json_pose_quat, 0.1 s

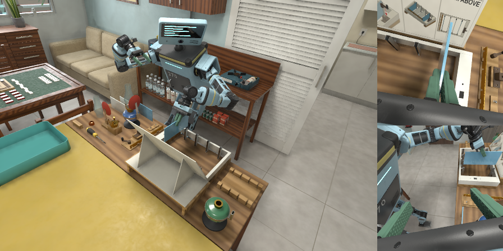R 389 -68 409, -20 82 -54, 95 29 9, 110. L 579 399 209, 58 1 -82, 1 -100 0, 5. Base. Camera 1348 1047 942, -65 -47 -59, -62 78 7
{"right": {"position": [0.389, -0.068, 0.409], "rotation": [0.359, -0.505, -0.718, -0.316], "gripper": 0.110}, "left": {"position": [0.579, 0.399, 0.209], "rotation": [0.003, -0.953, -0.006, -0.302], "gripper": 0.005}, "base": [0.000, 0.000, 0.000]}

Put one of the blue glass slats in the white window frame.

{"right": {"position": [0.388, -0.068, 0.409]}, "left": {"position": [0.581, 0.393, 0.197], "rotation": [0.000, -0.953, -0.004, -0.302], "gripper": 0.000}}
